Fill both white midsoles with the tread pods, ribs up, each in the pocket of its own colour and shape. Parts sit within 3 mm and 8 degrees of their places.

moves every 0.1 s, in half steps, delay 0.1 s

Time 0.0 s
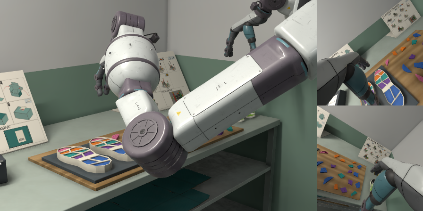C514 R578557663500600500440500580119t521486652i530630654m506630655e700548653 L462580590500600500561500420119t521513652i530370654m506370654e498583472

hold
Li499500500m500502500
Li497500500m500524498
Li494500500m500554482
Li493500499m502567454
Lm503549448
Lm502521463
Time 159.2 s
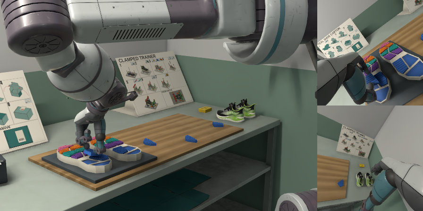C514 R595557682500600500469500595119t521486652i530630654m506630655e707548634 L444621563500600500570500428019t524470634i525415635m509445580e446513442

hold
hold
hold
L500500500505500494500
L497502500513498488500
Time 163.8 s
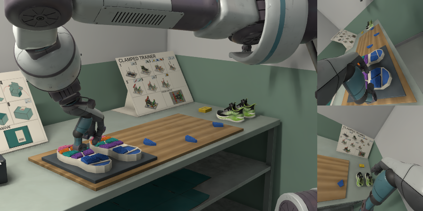C514 R595557682500600500469500595119t521486652i530630654m506630655e707548634 L444618563490599506451500413022t524471633i525412635m509446593e445504445

L501522502501526502500
L500514500498514501500
hold
hold
L500500500500500500500
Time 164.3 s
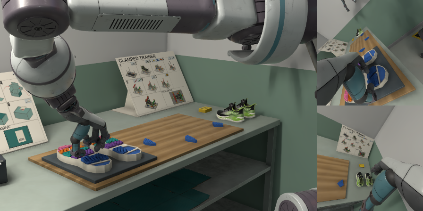C514 R595557682500600500469500595119t521486652i530630654m506630655e707548634 L444622563490599508438500422022t524471633i525412635m509446593e443506447

L500502500
hold
L500506500
L497516500
L497522500
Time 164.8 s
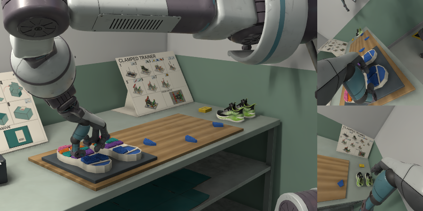C514 R595557682500600500469500595119t521486652i530630654m506630655e707548634 L444623563490599508438500422022t524471633i525412635m509446593e443507448

L498520501
L498514501t500497500i500503500
L498508501t500495500i500505500
L500504500
L499504498i500504500
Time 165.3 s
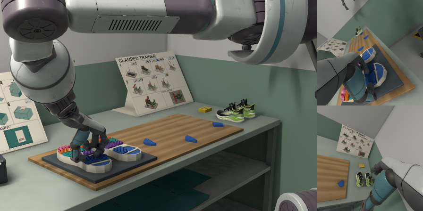C514 R595557682500600500469500595119t521486652i530630654m506630655e707548634 L444626563490599508438500422017t524468633i525415635m509446593e442508450

Li500504500
L499504498t500499501i500504501
Lt500498501i500504501
Lt500497500i500499500
L499500498t500496500
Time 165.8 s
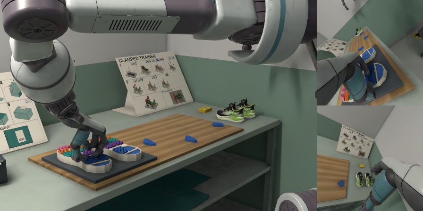C514 R595557682500600500469500595119t521486652i530630654m506630655e707548634 L444626563490599508438500422013t524466633i526419636m509446593e442508450

L499490498
L498480501495500494500t500497500
L498478501487500482500
L498484501486500481500t500498500
hold
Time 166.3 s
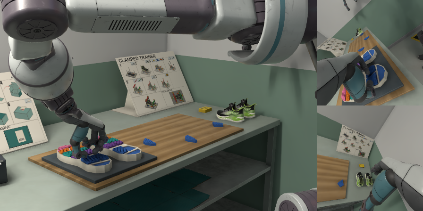C514 R595557682500600500469500595119t521486652i530630654m506630655e707548634 L444623562497600502438500422009t524461633i526418635m509446593e442508451

hold
Lt500498500
hold
Lt500498500
Lt500498500
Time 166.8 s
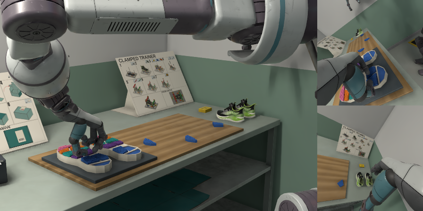C514 R595557682500600500469500595119t521486652i530630654m506630655e707548634 L444622562500600501438500422007t524459633i526418635m509446593e441509451

Lt500498500
Lt500498500
Lt500498500
hold
Lt500498500
hold
Lt500498500
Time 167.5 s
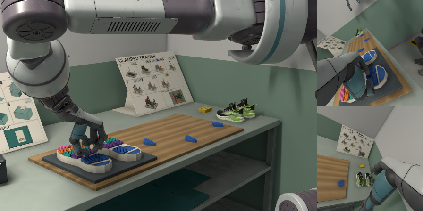C514 R595557682500600500469500595119t521486652i530630654m506630655e707548634 L444622562500600500438500422003t524455634i526418635m509446593e441509451

hold
Lt500498499
hold
Lt500498500
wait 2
Lt500498500
hold
Lt500498500
Lt500498500
Lt500498500
Lt500502500
Lt500501499i500503500m500500498
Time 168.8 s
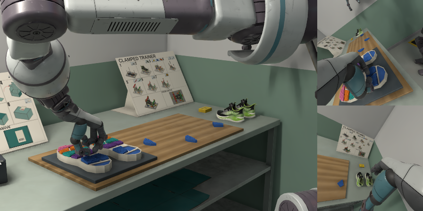C514 R595557682500600500469500595119t521486652i530630654m506630655e707548634 L444622562500600500438500422000t525451633i526418635m509446593e441509451

Lt499500500i500502500m499500500
Lt500498500i501505500
Li501505500m500500501
Lt500498500
Li500505500
Li500504500
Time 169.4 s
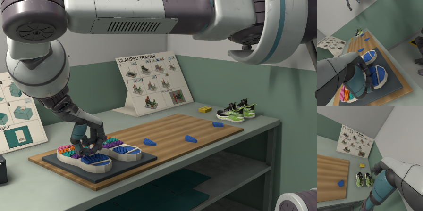C514 R595557682500600500469500595119t521486652i530630654m506630655e707548634 L444622562500600500438500422000t524449633i527424635m509446593e441509451

Li500504500
L500504500i501505500
L496510498499498498500
L495516496499496498500i501505500
L496518498i500505500
